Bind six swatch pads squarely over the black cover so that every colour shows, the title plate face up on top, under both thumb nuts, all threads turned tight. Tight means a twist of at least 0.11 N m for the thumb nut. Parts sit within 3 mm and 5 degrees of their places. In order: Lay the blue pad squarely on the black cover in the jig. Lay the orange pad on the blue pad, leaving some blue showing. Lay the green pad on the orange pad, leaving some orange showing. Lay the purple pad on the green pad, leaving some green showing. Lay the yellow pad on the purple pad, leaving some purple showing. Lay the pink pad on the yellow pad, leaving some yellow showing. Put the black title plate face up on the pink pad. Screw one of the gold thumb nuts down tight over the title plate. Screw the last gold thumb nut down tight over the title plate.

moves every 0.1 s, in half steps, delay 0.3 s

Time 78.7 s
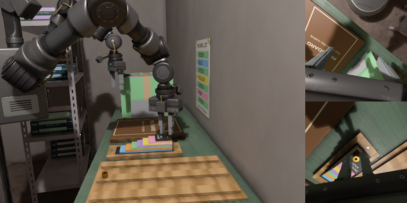C510 R508566458500600500593500462022e468461423 L456536544500600500457500591110e401438574

R500500500500390500500
R500500500500404500500
R500498500500438500500
hold
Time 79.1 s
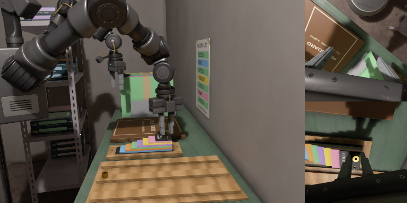C510 R508566458500600500590500543022e468461423 L456536544500600500457500591110e401438574

hold
R498500501500500500478
hold
hold
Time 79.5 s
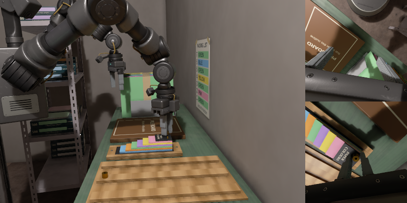C510 R508566458500600500562500579022e468459425 L456536544500600500457500591110e402438574

hold
hold
hold
R500500500500518500500
